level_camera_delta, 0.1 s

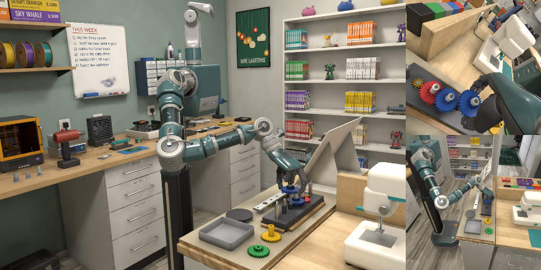R 278 427 1105, -1 100 1, 74 1 -67, 57, tips 15 11 124, 23 83 126, 7 83 125, -10 42 57, -22 41 51. Base. Camera 550, -1 20 98, 100 5 0

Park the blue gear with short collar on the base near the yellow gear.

R500498501500500500485t501515499i500493500m500493499r499501499l501499501 B500500500
